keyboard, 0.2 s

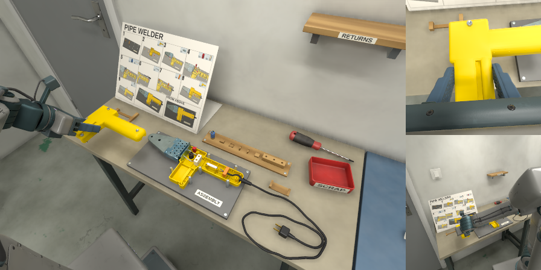R -353 446 453, 33 77 55, 86 -1 -51, 53. Camera 567, -2 74 67, 100 3 0

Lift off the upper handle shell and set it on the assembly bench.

> a27 f17 w35 x6
